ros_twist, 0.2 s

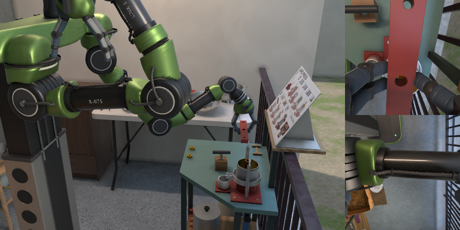R 238 -246 1569, 0 0 -100, 100 0 0, 126, tips 0 -75 146, 12 74 147, -12 74 147. L 665 426 1071, 9 1 -100, 100 4 9, 26, tips 0 20 144, 12 -23 146, -12 -23 146. Base. Camera 627 -1009 1762, -19 90 -40, 98 20 -1

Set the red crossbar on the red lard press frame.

right_twist: {linear: {x: -0.001, y: -0.006, z: -0.001}, angular: {x: 0.00, y: 0.00, z: 0.00}}
right_gripper: {position: 0.126}
right_thumb: {thumb_x: 0.000, thumb_y: 0.000, thumb_z: 0.000}
right_index: {index_x: 0.000, index_y: 0.000, index_z: 0.000}
right_middle: {middle_x: 0.000, middle_y: 0.000, middle_z: 0.000}
left_twist: {linear: {x: -0.001, y: -0.004, z: 0.002}, angular: {x: 0.00, y: 0.00, z: 0.00}}
left_gripper: {position: 0.011}
left_thumb: {thumb_x: 0.000, thumb_y: 0.000, thumb_z: 0.000}
left_index: {index_x: 0.000, index_y: 0.000, index_z: 0.000}
left_middle: {middle_x: 0.000, middle_y: 0.000, middle_z: 0.000}
cmd_vel: {linear: {x: -0.008, y: -0.198}, angular: {z: 0.00}}
